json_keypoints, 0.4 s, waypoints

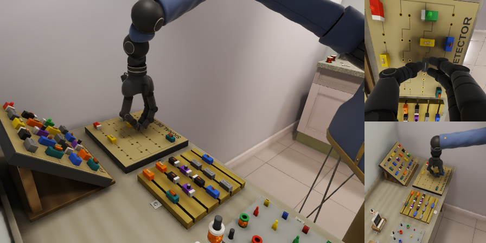R 852 -76 845, -1 -1 -100, -68 -74 2, 9, tips 0 -16 175, 15 15 177, -15 15 178. Base. Camera 666 664 1261, 4 -88 -47, -99 -8 7
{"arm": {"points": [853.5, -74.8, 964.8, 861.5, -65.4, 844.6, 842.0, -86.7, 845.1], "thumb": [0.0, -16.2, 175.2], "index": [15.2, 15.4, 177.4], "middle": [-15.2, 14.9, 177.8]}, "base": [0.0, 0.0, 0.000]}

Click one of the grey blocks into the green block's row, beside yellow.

{"arm": {"points": [853.6, -74.9, 959.3, 858.7, -68.7, 839.1, 845.2, -83.4, 839.4], "thumb": [0.0, 21.2, 152.2], "index": [15.2, -14.3, 162.8], "middle": [-15.2, -17.1, 160.9]}, "base": [-0.2, 0.3, 0.000]}
